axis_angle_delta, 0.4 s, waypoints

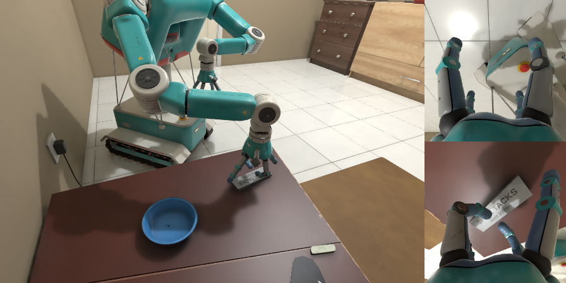R 607 -376 42, 0 0 -100, -80 60 0, 19, tips 0 -17 110, 88 0 115, 0 16 109, -88 0 115. L 289 -17 92, 0 0 -100, 0 -100 0, 126, tips 0 73 123, 73 0 123, 0 -73 123, -73 0 123. Camera 672 -888 496, -31 76 -57, 92 39 2

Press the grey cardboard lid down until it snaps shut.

right position: 0.0 0.0 7.1; rotation: 0.72 0.69 0.01 0.5; gripper: 4.8; thumb: 0.0 -1.4 0.2; index: 0.7 0.0 -0.6; middle: 0.0 1.5 0.2; ring: -0.8 0.0 -0.6
left position: 0.0 0.0 0.0
